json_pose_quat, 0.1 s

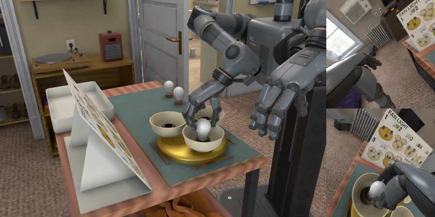R 425 287 127, 0 0 -100, 100 0 0, 43, tips 17 16 124, 26 75 125, 6 75 125, -14 43 56. L 351 572 277, 0 0 -100, -94 -35 1, 96, tips 17 13 122, 29 -106 123, 6 -107 125, -18 -107 121. Camera 630 1012 518, -11 -90 -41, -99 13 -3
{"right": {"position": [0.425, 0.287, 0.127], "rotation": [0.002, -0.706, -0.708, -0.001], "gripper": 0.043, "thumb": [0.017, 0.016, 0.124], "index": [0.026, 0.075, 0.125], "middle": [0.006, 0.075, 0.125], "ring": [-0.014, 0.043, 0.056]}, "left": {"position": [0.351, 0.572, 0.277], "rotation": [0.003, 0.822, -0.569, 0.000], "gripper": 0.096, "thumb": [0.017, 0.013, 0.122], "index": [0.029, -0.106, 0.123], "middle": [0.006, -0.107, 0.125], "ring": [-0.018, -0.107, 0.121]}}

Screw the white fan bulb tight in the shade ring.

{"right": {"position": [0.425, 0.287, 0.126], "rotation": [0.002, -0.681, -0.733, -0.001], "gripper": 0.047, "thumb": [0.017, 0.014, 0.124], "index": [0.026, 0.078, 0.125], "middle": [0.006, 0.078, 0.125], "ring": [-0.013, 0.043, 0.056]}}
